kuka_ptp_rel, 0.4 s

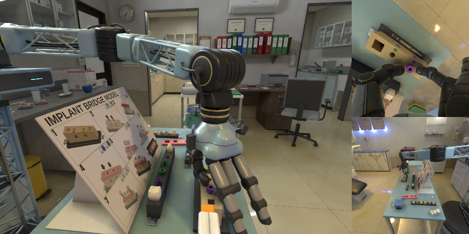R joints -25 91 -80 65 87 80 10, 906 -93 927, 0 0 -100, 64 -77 0, 25, tips 0 -25 157, 30 124 157, 0 23 160, -30 125 156. Torso joints 660. Camera 916 -481 1224, -23 93 -29, 97 23 -1

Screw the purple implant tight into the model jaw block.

PTP_REL {A1 0.07, A2 -0.36, A3 0.35, A4 -0.09, A5 -0.43, A6 -0.15, A7 -31.88}
GRIP(25.2)
SET_torso({t1 -1.6})
